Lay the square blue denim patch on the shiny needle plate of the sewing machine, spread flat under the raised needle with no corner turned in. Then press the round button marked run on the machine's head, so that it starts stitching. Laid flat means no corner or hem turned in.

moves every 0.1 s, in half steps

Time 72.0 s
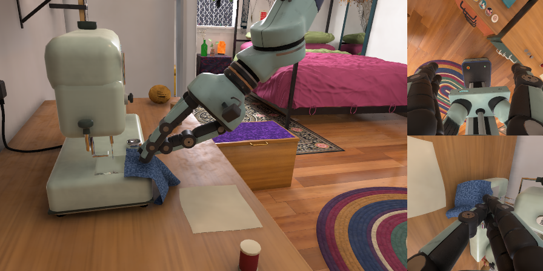C520 R484559378433573490428432489000t500525674i515526691m485529692e585443422 L608488235500600500414500550152t500592677i515409678m485409678e695427271

R504514501t500520483i500486499m500485498
R504510499t500521483i500488499m500485498
R499504498t500523483i500487498m500485498e470534523
R491502497i500488498e467536521
R484502495t500524482i500486498m500485498
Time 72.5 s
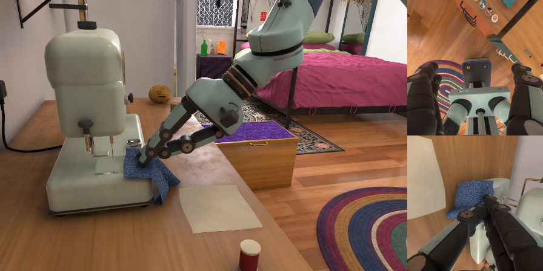C520 R483561378432573489428431489000t500524675i515526691m485528692e583447425 L608487236500600500414500550152t500592677i515409678m485409678e695426271

R484502495t500523483i500481497m500484498
R484502495i500479496
R484502495i500475495
R482502495t500523484i500477495
R484502495i500476495m500484497
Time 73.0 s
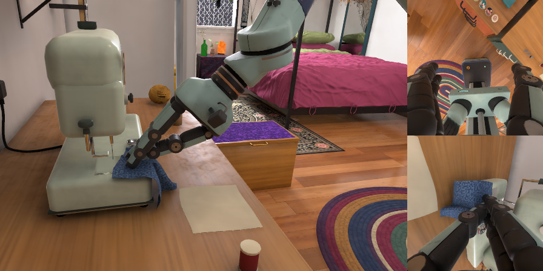C520 R478561376432573489428431489000t500524675i515525691m485527692e580447424 L608487235500600500414500550152t500592677i515409678m485409678e695427271

R488504496i500475494
Rt500521486i500475494
Ri500473493
Rt500522485i500470493
Rt500520487i500469492
